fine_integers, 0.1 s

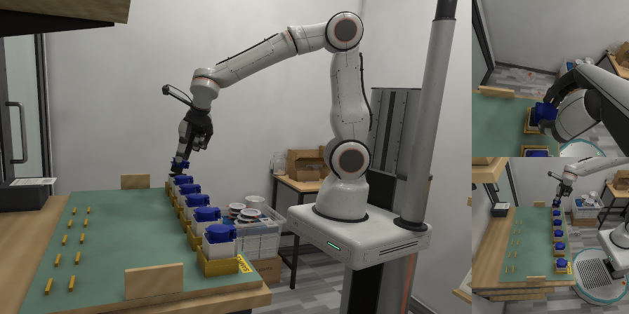R 449 -380 145, 27 -5 -96, -47 -88 -9, 37, tips 21 36 176, 33 94 178, 8 95 178, -15 60 80, -31 59 73. Base. Camera 829 684 380, -48 -85 -19, -87 48 5
44859,-37962,14510,-29889,7709,-4372,3706,2110,3629,17633,3336,9439,17773,845,9491,17757,-1452,6008,7982,-3099,5923,7251,0,0,0

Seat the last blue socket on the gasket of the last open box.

44884,-37971,14480,-29894,7757,-4296,2218,2306,5789,17023,3221,8410,17492,831,8556,17440,-1487,6058,7948,-3030,5895,7301,5,-7,-2
